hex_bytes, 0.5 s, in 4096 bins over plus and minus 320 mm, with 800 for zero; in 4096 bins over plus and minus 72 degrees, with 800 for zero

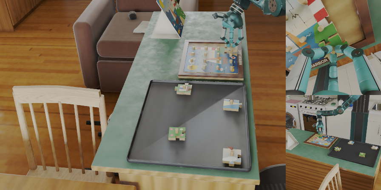R 352 821 1550, 0 100 0, 94 0 34, 7, tips 0 -12 152, 10 6 152, -11 6 151. Base. Camera 879, -4 57 82, 100 7 0

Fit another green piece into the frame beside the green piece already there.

8028018488008007F0FFF800800800800800800800800800800800800
